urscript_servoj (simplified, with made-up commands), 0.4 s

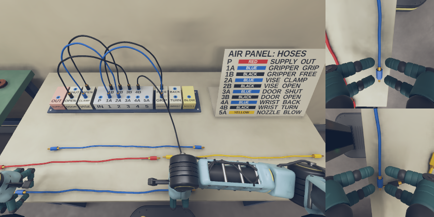R joints 30 31 -83 128 34 -100 88, 220 -48 32, 0 -1 -100, 100 1 0, 16, tips 19 -16 109, 19 16 109, -19 16 109, -19 -16 109. L joints 22 110 -79 122 76 -34 22, 213 469 29, 0 0 -100, -100 -1 0, 15, tips 19 16 109, 19 -16 109, -19 -17 109, -19 16 109. Torso joints 752. Base. Head 0 54. Camera 124 2 643, 58 0 -81, 0 -100 0
right: servoj([0.5193, 0.5363, -1.4416, 2.2389, 0.5908, -1.7425, 1.5443])
right: rq_move(218)
right: set_thumb([0.019, -0.016, 0.109])
right: set_index([0.019, 0.016, 0.109])
right: set_middle([-0.019, 0.016, 0.109])
right: set_ring([-0.019, -0.016, 0.109])
left: servoj([0.3906, 1.9249, -1.3766, 2.1239, 1.3279, -0.5899, 0.3808])
left: rq_move(220)
left: set_thumb([0.019, 0.016, 0.109])
left: set_index([0.019, -0.016, 0.109])
left: set_middle([-0.019, -0.017, 0.109])
left: set_ring([-0.019, 0.016, 0.109])
set_torso([0.752])
set_base([0.000, 0.000, 0.0000])
set_head([0.0005, 0.9488])

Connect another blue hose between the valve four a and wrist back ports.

right: servoj([0.5086, 0.5460, -1.4551, 2.2183, 0.5655, -1.7024, 1.5338])
right: set_thumb([0.019, -0.017, 0.109])
right: set_ring([-0.019, -0.017, 0.109])
left: servoj([0.3850, 1.8994, -1.3837, 2.1083, 1.3023, -0.5836, 0.4010])
left: set_ring([-0.019, 0.015, 0.109])
set_base([0.000, 0.000, -0.0001])
